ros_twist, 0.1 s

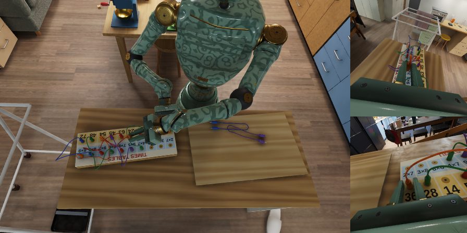R 496 -79 934, 78 41 -46, 47 -88 0, 25. L 637 -187 1078, 40 -77 -50, -89 -46 0, 13. Base. Camera 877 43 1849, -45 -11 -89, -32 95 4

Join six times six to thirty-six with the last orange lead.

right_twist: {linear: {x: 0.000, y: 0.000, z: 0.000}, angular: {x: 0.00, y: 0.00, z: 0.00}}
right_gripper: {position: 0.025}
left_twist: {linear: {x: 0.000, y: 0.000, z: 0.000}, angular: {x: 0.00, y: 0.00, z: 0.00}}
left_gripper: {position: 0.000}
cmd_vel: {linear: {x: 0.000, y: 0.000}, angular: {z: 0.00}}
